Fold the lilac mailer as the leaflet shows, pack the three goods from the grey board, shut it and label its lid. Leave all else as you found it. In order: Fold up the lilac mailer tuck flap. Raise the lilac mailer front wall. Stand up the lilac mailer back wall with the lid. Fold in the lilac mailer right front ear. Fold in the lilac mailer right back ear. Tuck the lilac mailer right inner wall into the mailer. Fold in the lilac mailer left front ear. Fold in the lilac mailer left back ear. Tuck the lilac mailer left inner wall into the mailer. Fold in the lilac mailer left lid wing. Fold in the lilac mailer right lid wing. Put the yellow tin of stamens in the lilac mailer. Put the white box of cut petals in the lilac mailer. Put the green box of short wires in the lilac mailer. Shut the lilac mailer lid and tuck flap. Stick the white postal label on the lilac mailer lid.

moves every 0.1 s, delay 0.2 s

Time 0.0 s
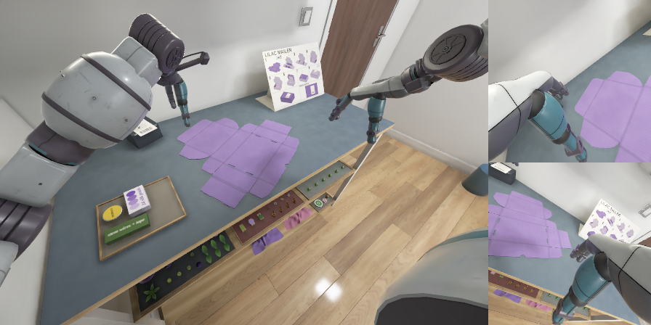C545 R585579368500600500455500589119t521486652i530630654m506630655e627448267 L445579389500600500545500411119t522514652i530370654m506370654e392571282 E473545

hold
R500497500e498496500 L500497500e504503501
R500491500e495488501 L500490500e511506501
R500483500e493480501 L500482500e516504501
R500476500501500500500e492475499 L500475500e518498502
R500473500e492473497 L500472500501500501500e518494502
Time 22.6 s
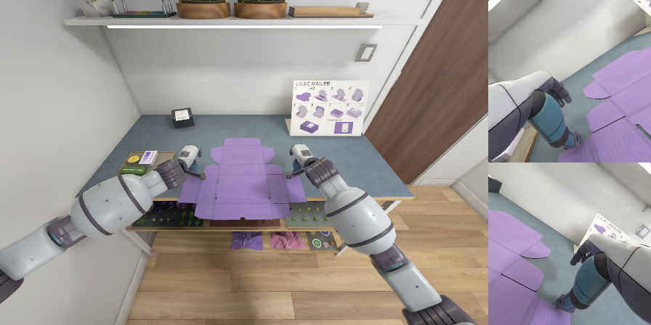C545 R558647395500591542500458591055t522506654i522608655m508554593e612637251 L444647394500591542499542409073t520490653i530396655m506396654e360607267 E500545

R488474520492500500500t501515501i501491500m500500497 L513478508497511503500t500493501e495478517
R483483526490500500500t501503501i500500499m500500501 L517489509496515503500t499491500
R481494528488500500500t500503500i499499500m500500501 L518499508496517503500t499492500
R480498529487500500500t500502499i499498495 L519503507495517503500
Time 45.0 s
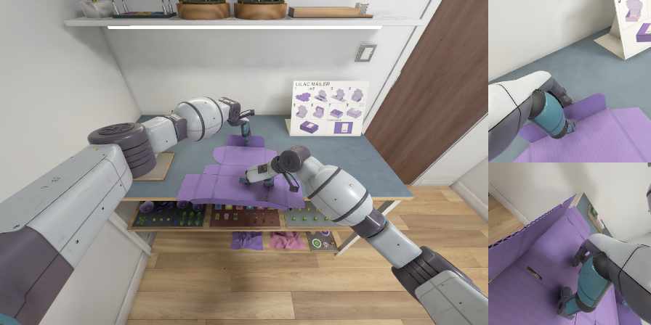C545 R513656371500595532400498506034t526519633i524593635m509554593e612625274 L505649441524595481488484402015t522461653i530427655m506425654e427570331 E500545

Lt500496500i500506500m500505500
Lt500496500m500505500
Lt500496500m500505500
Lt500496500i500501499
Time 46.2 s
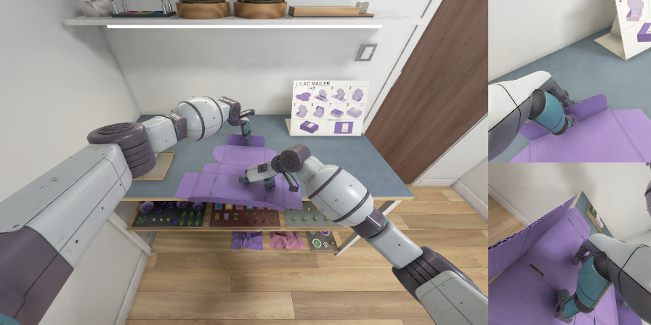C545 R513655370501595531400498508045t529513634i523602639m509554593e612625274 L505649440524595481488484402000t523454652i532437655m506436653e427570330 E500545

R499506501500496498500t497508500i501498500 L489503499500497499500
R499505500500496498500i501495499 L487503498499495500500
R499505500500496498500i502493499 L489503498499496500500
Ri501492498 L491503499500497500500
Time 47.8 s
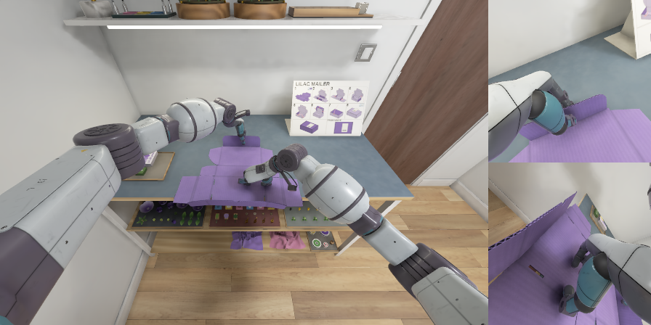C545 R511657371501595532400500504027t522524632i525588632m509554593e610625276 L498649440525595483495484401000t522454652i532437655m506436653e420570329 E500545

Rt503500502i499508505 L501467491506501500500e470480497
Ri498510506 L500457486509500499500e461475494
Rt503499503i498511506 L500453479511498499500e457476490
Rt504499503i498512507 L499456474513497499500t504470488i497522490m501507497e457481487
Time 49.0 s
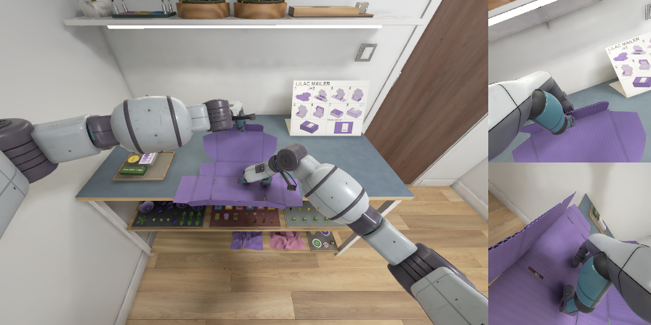C545 R511656371500595531400499503027t523524633i525589634m509554593e610625276 L497604405525588540507540409000t520455653i530438654m507434654e378560314 E500545

L499496450515496499500e490520487
Ri497519506 L499501450515496499500e494523489
L500504459512496500500e499521493
Rt506497502 L500505473508497500500t507469486m500511494e502516496
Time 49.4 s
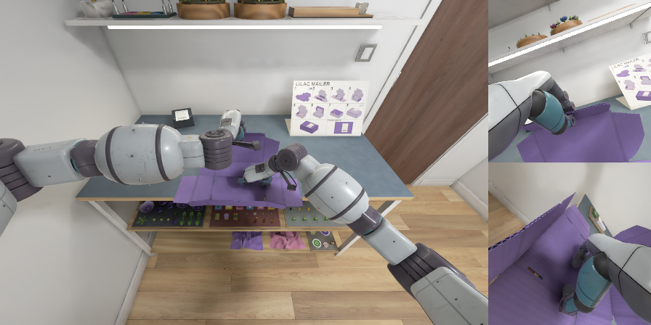C545 R511656372499595531400498503029t523524634i524592635m509554593e610625276 L496599386524577559512558420000t521455653i532439654m507434655e374566309 E500545

L501505497501499500500e502504500
L501505519494501501500t506475490i496515493m500509496e502493504
Rt506497502 L502504540488503501500t502490497i498505498m500504499e503484508
L501505552484504501500t500501500i502500500m500499500e506478511
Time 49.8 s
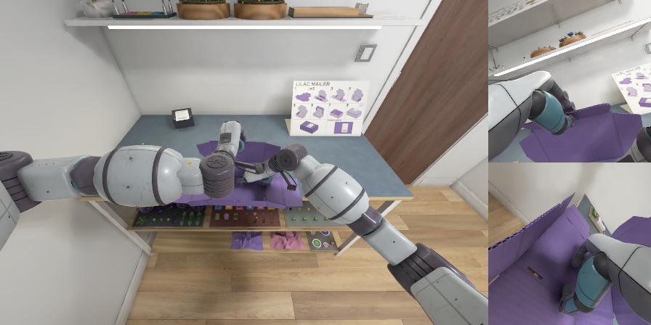C545 R511656372499595531400498503030t524524634i524594635m509554593e610625276 L496599380522572566514564425000t520455653i530439654m506434655e373570307 E500545

L500508555483504500500i505500500e508478512
L501510552483504500500t501499500e511481513
Rt506497502 L501514548484504501500t501499500e514485513
Ri498516505 L501516544486504500500t501501500i501499499m501498500e516487513
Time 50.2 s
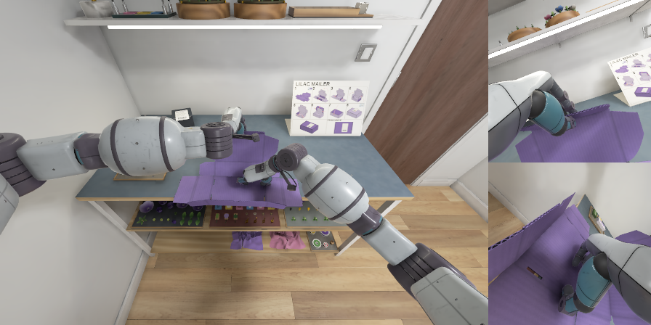C545 R511656371499595531400498503030t524524634i524594635m509554593e610625276 L497602397524584549509548413002t519457653i532437655m506432655e375564311 E500545

L500519541487503500500t501504500i501490501m501493500e516490513
Ri498515505 L500522538487503500500t501501500i500493500m500496500e518493513
L500521535488503500500t501503500i499490499m500496500e519494513
Ri498514505 L500517532489503500500t501501500i498496499m499499500e519493512
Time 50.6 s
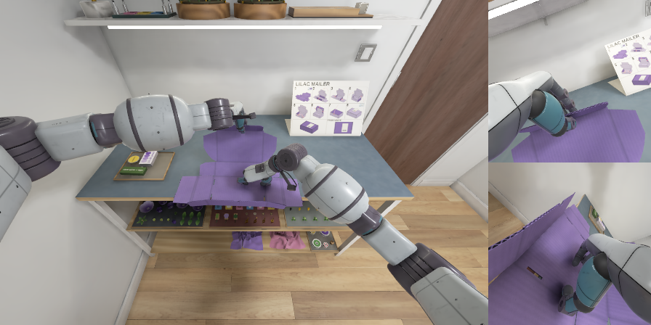C545 R511656372499595531400498503030t524524634i524594635m509554593e610625276 L498610415526593527503527404011t520460653i533430655m507427655e384557318 E500545

L499508524491502500500t501504500i498494500m499496500
Rt505497501 L498495517494501500500t500502500i498497501m499498500
L499486508497501500500t500505500i499495501m500495500
Ri498513505 L498480503t500502500i499498500m500498500
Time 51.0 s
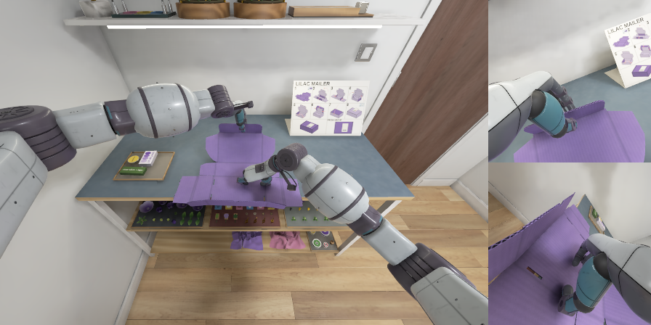C545 R511656371499595531400498503030t525524634i524594635m509554593e610625276 L498613424526596513500514401018t521462653i531424654m506424655e391554322 E500545

Rt504497502 L494479500499500499500t500505500i500496500m500495500e494487498
L488483498498500497500t500502500i500499500m500499500e487488494
Rt503498502 L474492495498501494500t500505500i500496500m500496500
Ri498512505 L459503492497502491500t500502500i500498500m500499500
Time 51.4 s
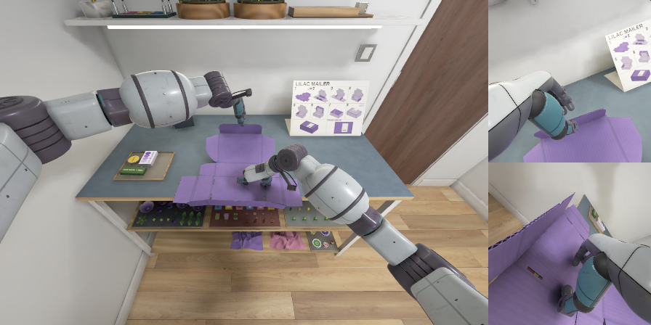C545 R511656372499595531400497504031t525523633i524594635m509554593e610625276 L496604423528595512500512401026t521466653i530420655m506420655e388549321 E500545

Rt502498502 L449509491496502489500t500505500i500495500m500495500e456510469
L446510490496502487500t500501500i500498500m500499500e456508466
L447512489496502487500t500504500i500496500m500496500e458508464
Ri498511505 L448513489496501487500t500502500i500499500m500499500e462508464
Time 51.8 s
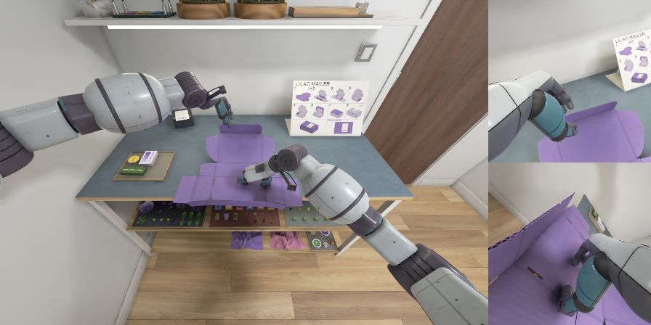C545 R511656372499595531400498504031t525523633i524594635m509554593e610625276 L477605418542591507499508400033t521470653i530416655m506416655e370552309 E500545

L448513490496501487500t500505500i500495500m500495500e466508464
Rt501498502 L447513490496502487500t500502500i500499500m500498500e470508466
Rt501499502 L448516490495502487500t500504500i500496500m500496500
L452519490494501486500t500502500i500499500m500499500
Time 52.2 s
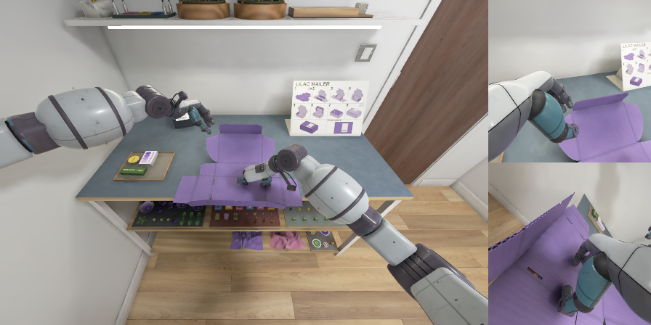C545 R511656372499595531400498504031t525523633i524594635m509554593e610625276 L459608413556583502498504400039t521473653i530413655m506413655e358555297 E500545

Ri499510505 L466526492492500485500t501505500i500495500m500495500
Rt501499502 L480532494490498485500t501502500i500498500m500499500
Rt500499502 L490537496489497485500t500504500i500496500m500496500
L493537497488497485500t500502500i500499500m500499500
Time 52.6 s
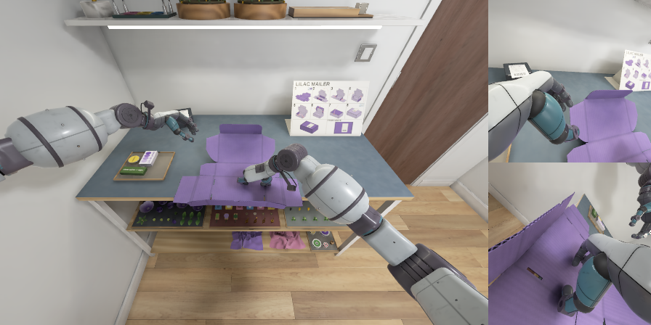C545 R511656372499595531400498504031t525523634i524594635m509554593e610625276 L441617407574567494498493400048t521477653i530409655m506409655e349564284 E500545

Ri499509505 L494538496488498485500t500505500i500495500m500495500e506528496
L494537496489497485500t500501500i500499500m500499500e507527496
Rt500499502 L494537496489497486500t500504500i500496500m500496500
Ri499508505 L495536496489497486500t500502500i500499500m500499500
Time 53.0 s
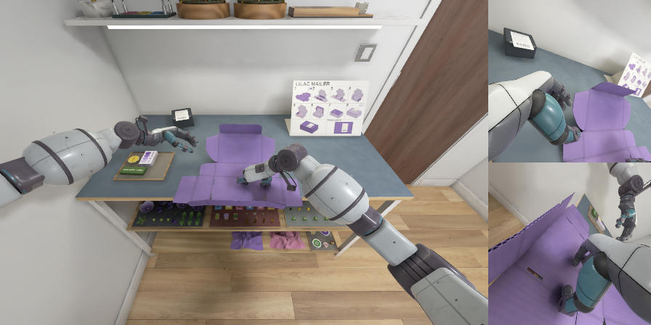C545 R511656371499595531400498504030t525523634i524594636m509554593e610625276 L439630404585550487498478402054t521480653i530406655m506406655e351573282 E500545

L496532496490498488500t500505500i500495500m500495500
L497524498493498491500t500507500i500493500m500493499
Rt499499501 L498513500i500493500m500493499
Ri499508504 L499507501499500499500t500503500
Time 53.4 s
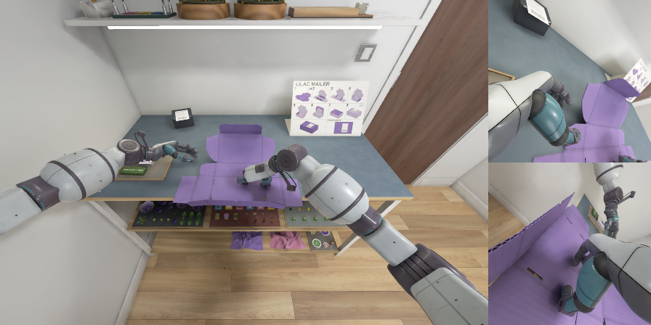C545 R511656371499595531400498504030t525523634i524594636m509554593e610625276 L438643401594530485496464407064t521485653i530401655m506401655e355588280 E500545

Ri499507504 L500502503499500500500t501500500m500498500
Lt500499500
Rt499500501 L499503502
L499503502
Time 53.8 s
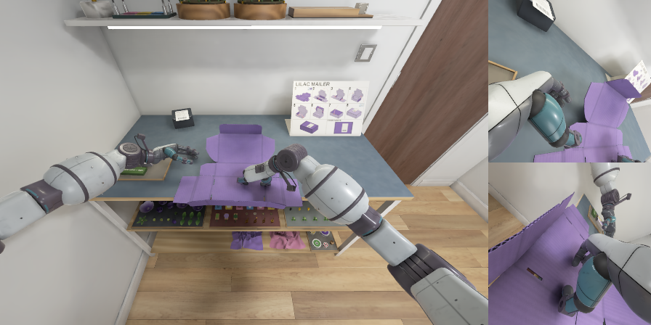C545 R511656372499595531400497504030t524523634i524593636m509554593e610626276 L438644401595529485496463407071t521488653i530397655m506397654e356588280 E500545

hold
hold
Rt500499501 L499502502
Ri499507504
Rt501499501
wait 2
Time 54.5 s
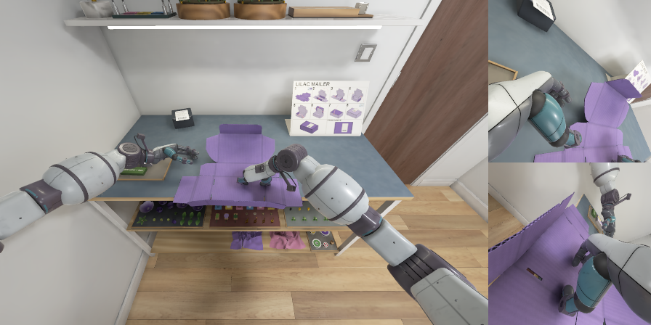C545 R511656372499595531400497504030t524524633i524593635m509554593e610626276 L438644401595529485497463407070t521488653i530397655m506397654e355588279 E500545

L511503504
Rt502499501 L522505505e505501508
L533505504e507501510
L538504502e508502510
L540502501e509501510
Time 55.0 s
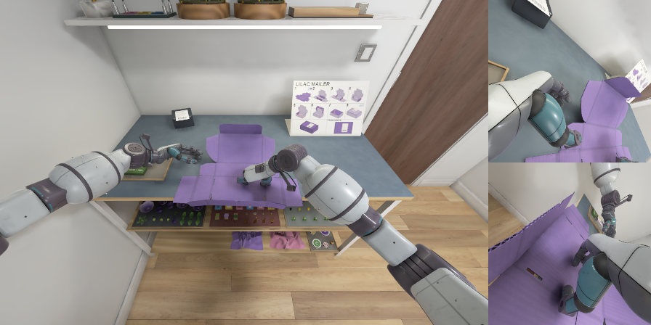C545 R511656371499595531400497504030t524523633i524593635m509554593e610625276 L444644402595529485496463407070t521488653i530397655m506397654e357588281 E500545

L538503499500500500500t500501500i500498500m500498500e508501509
Rt502500501 L531501492503500500500e501501501
L522501481505500500500e493501490
Rt503500502i499506505 L512499473508500500500t500504500i500497500m500497500e486503479
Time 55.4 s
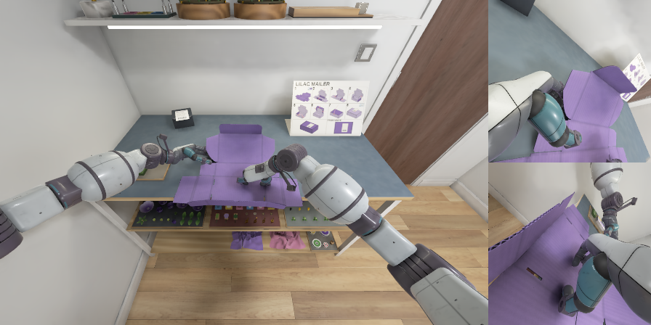C545 R510656371499595531400497504030t524524633i524593635m509554593e610625276 L462644399594529485496464407072t521488653i530396655m506395654e360589285 E500545

L505499470511500500500t500502500m500499500e484507473
L502505474513501501500t500504500i499495500m500496500e489514472
Rt503499501 L502507481516501503500t500502500i499498500m500499500e495521473
L503509486517501503500t500505500i499497500m500496500e499526473
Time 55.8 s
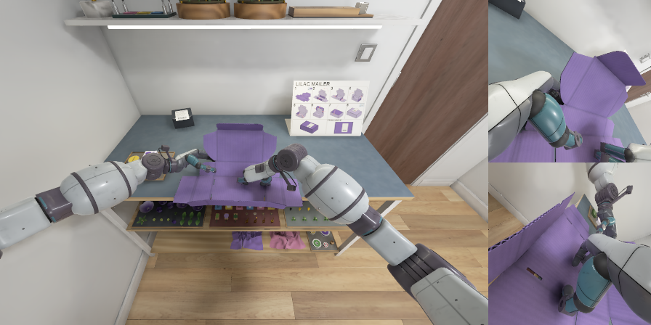C545 R511656372499595531400498504030t524524634i524593635m509554593e610625276 L465643388594532489497477403077t521490653i530392655m506394654e355590278 E500545

L503511485517500503500t500502500i500499500m500498500e502529473
L505509485515497504500t500505500i500497500m500495500e501525473
L507508484514495504500t500502500i501500500m500498500e501522473
L508508484514495502500t500505500i501499501m500495500e507531469
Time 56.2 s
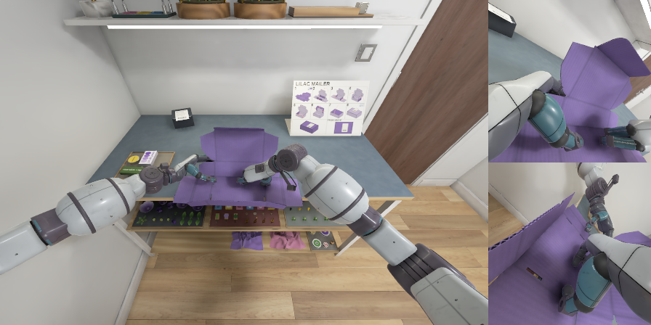C545 R511656371499595531400498504030t524523633i524593635m509554593e610625276 L466647381592540501499504400087t521494653i529385654m506390654e354601264 E500545

L509510486515496502500t500502500i501503501m500498500
Rt503500501 L508513490516498501500t500504500i501502501m500496500
Ri499507504 L507515494516499500500i501504501e545566456
L505515495513500500500m500498501e545556464
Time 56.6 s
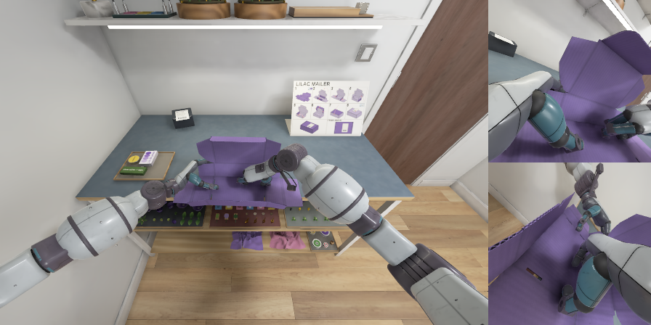C545 R511656372499595531400498504029t525523633i524592635m509554593e610625276 L468648376590541516505528404095t521498653i529381654m506384654e360617249 E500545

Rt503499501 L504515497510501500500e540543473
L505515499506500500500t492505499i501504501
L505514500503500500500t488507498i501505501m500501500
Lt485509498m500502500
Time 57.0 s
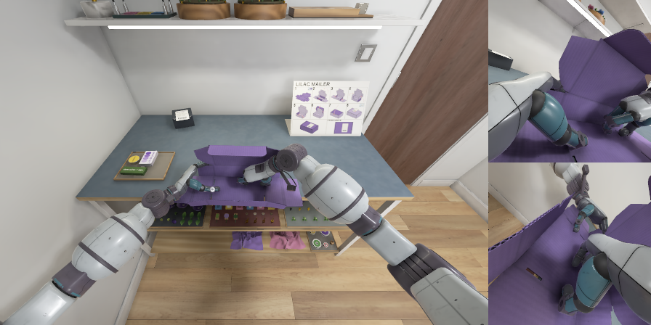C545 R511656372499595532400498504029t525524633i524593635m509554593e610626276 L468649375590538522505541409093t531495654i530381654m506381655e370631240 E500545

Lt483511498i500505501
Lt481512498m499502500
R500511500 L505512501501500501500t479512497i499505501m499502500
R500500500500500497500 Lt477513496m499502500
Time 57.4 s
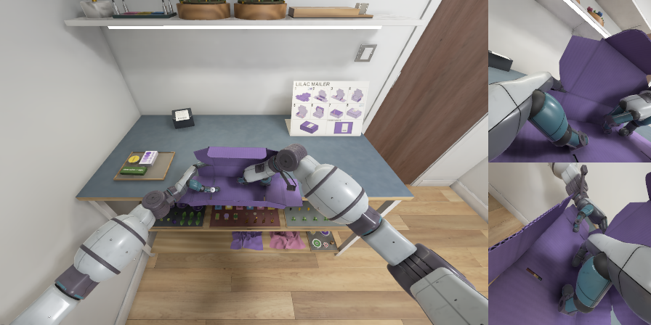C545 R511656372499595532400498504029t525524633i524593635m509554593e610626276 L468650375590538523505542409092t532495654i531383655m506382655e373633239 E500545

R503489499506500497500 Lt475514496
R507479499513500498500t499500500i500505502 L505513500t473514496
R510475498517500499500t497500499i501496497 Lt471514495m500502500
R512478498517500499500i501494496 Lt469514494
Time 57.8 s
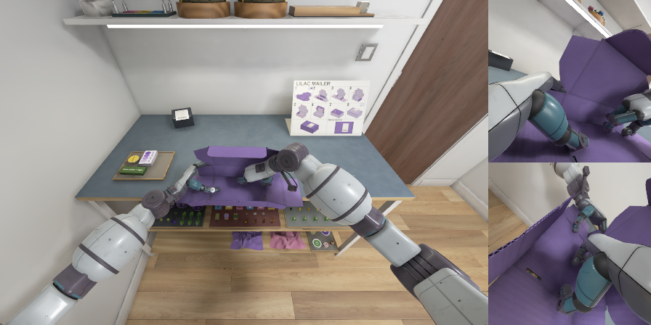C545 R512650371501592540400500504033t527523634i523599639m509554593e614624273 L468649375590538522505541409093t531497654i530384655m506383654e371632238 E500545

R513480500517499499500 Lt468515493
R514479503518499500500i500497499 Lt467516492
R516478506518500500500 Lt466516492
R519476511517500499500 Lt465516491i500501500m500500501
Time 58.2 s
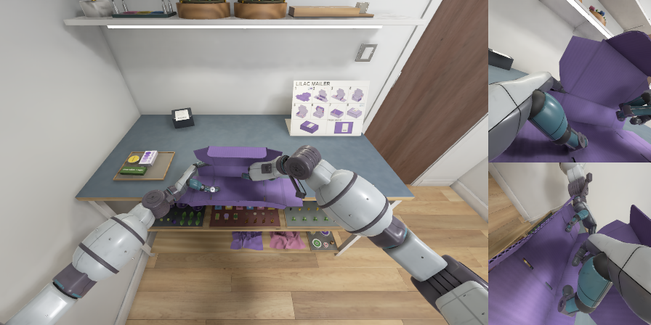C545 R518640371502578562400500504030t524523633i524593635m509554593e622623266 L468649375590537522506540408092t529497654i530385655m506384654e371632239 E500545

R516480518513500499500
R509486523508500500500t500501500
R504491527 Lt466516490
R501493528 Li501500500m500500499
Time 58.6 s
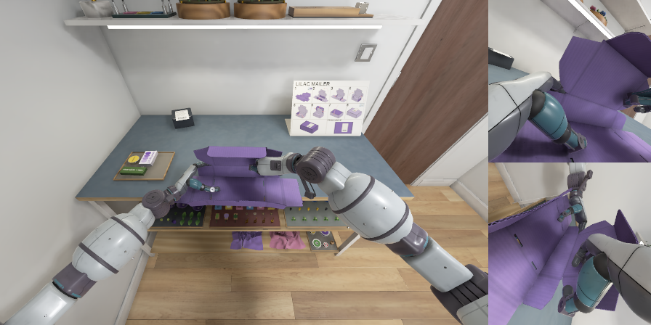C545 R524630377503565576400500504030t524523633i524592635m509554593e626621263 L468649375590537522506539408093t527497654i529385655m506384655e371631239 E500545

R501495524 Lt466515490
R501496518 Lt469514491i502503501
R501499511 Lt469514491
Rt500499500i500501500 Lt470512491i503505501
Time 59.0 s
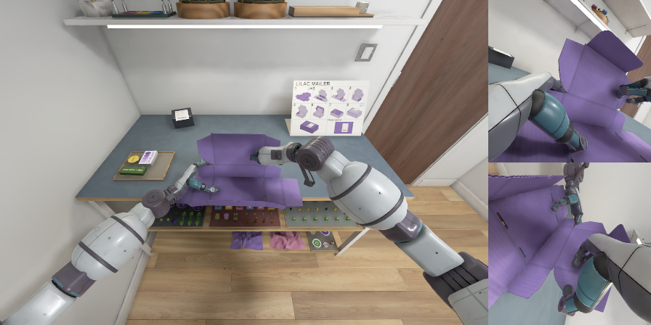C545 R525626387503564577400500503028t524524633i525592635m509554593e624618269 L468649375590537522507538408097t528499654i528381654m506383654e370630240 E500545

R499502494 Lt483506497i502505501
R499502482i499502500 Lt490497500i501507501m500503500
R499502469497501501500 Lt492492501i500510501m500505500
R500501462495503503500i499501501 Lt490495501i500508501
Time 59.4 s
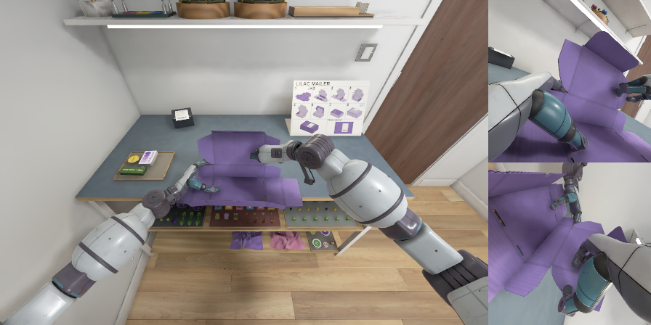C545 R525626384503564577400500504030t524523633i525592635m509554593e625618268 L468649375590538522506539408094t531497654i530382654m506383654e371631239 E500545

R502501467491505505500 Lt489500501i499504501m500502501
R504502478487507507500i500499500 Lt489504500i500501501m500499501
R504502486485508508500 Lt489507499
R504503487485508508500e497506495 Lt488508499i500501500
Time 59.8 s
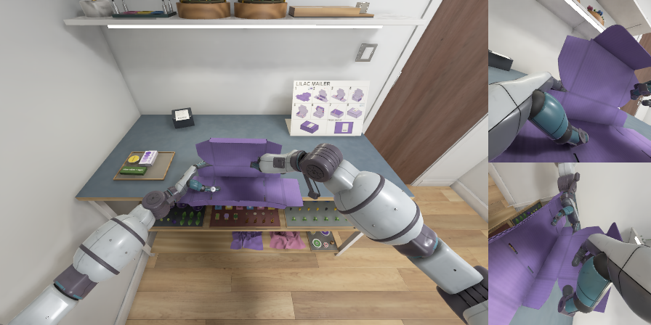C545 R525626370503573568401493511030t524523633i524594636m509554593e629620261 L468650375590538522505542409086t533491655i530384655m506386655e372633238 E500545

R504502487485508508500 Lt488508499m500499500
R504503487485508509500 Lt488508499i499501500
R505502488485508509500
R505503488485508508500 Lt488509499
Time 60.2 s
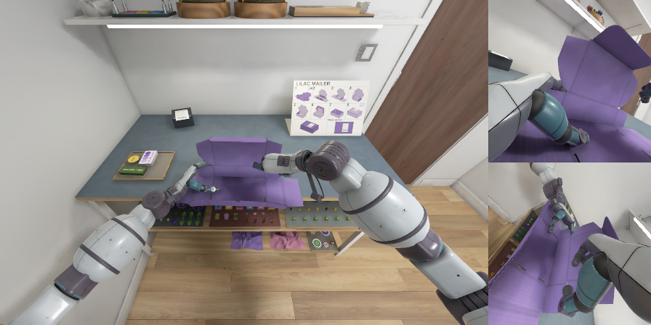C545 R527626363499586551404485525030t524523633i524593635m509554593e628622258 L468650375590538522505542409088t534492655i530383654m506384655e372633238 E500545

R504502488485508508500 Li500501500
R504503487485508508500
R505503487485508508500
R505503487486508508500
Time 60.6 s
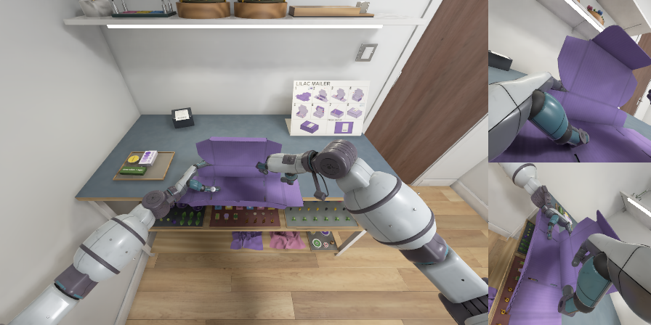C545 R528627356493595531411480540030t524523633i524593635m509554593e628623256 L468650375590538522505542409089t534492655i530382654m506384655e372632238 E500545

R505503487486507508500
R505503487485507508500
R505503490487506507500
R504503493491505505500
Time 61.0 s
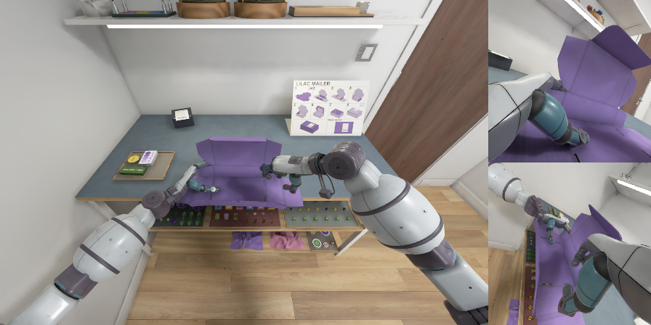C545 R530628349484598514418479553030t524523633i524593635m509554593e629623253 L468650375590538522505541409089t534492655i530382654m506384655e372632238 E500545

R502502496495503503500
hold
hold
hold
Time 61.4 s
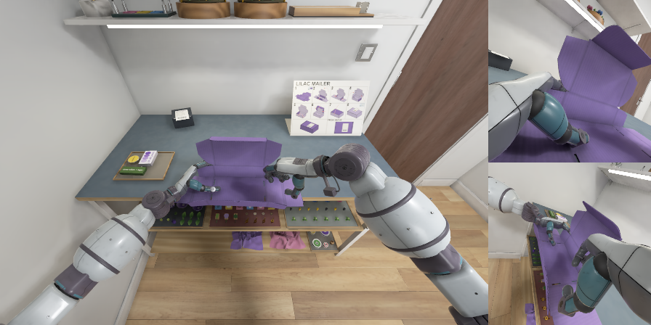C545 R531628346478598504423480560030t524523633i524593635m509554593e630624250 L468650375590538522505541409089t534492655i530382654m506384655e372632238 E500545

hold
hold
R501502502
R501503502
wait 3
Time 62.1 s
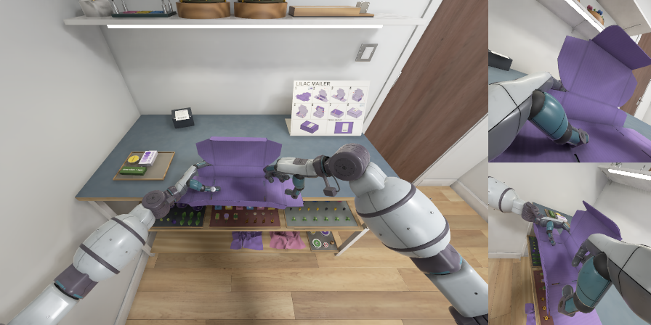C545 R531629346478598504422480560030t524523633i524593635m509554593e630624249 L468650375590538522505541409089t534492655i530382654m506384655e372632238 E500545

Rt500500501i500500501
Rt500496507i500507509m500501509
Rt501485517i501520518m498507532
Rt500473518i502531516m497537554
Rt500469511i505527508m495564549
Rt499479503i505513502m498559528
Rt497491499i504505500m502536507
